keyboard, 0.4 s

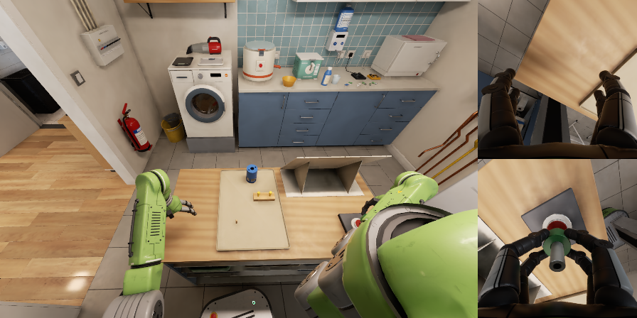R 549 698 300, -1 100 0, -40 0 -92, 21, tips 19 -19 146, 18 18 146, -18 20 145, -18 -20 146. L -258 671 289, 0 100 0, 83 0 55, 126, tips 18 74 147, 18 -74 147, -18 -74 147, -18 74 147. Base. Camera 1650, 0 73 68, 100 0 0

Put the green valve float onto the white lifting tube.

R> f6 x15 index 0 0 -1
